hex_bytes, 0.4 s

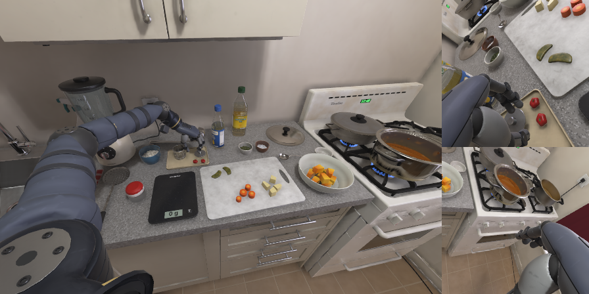R 555 212 56, 0 100 0, 53 0 85, 96, tips 15 -12 123, 21 106 124, 4 106 125, -13 107 122, -28 104 102. L -128 489 611, 0 100 0, -99 0 -15, 32, tips 15 -23 125, 24 -70 126, 6 -70 125, -10 -40 66, -21 -39 59. Base. Head 32 38. Camera 1474, 0 61 79, 100 0 0

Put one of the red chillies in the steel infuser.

8008008008008008000008008008008008008008008008008008008008008008008C78099B57F68196E0AE0800800800800800800800800800800800800800800800800800800800800
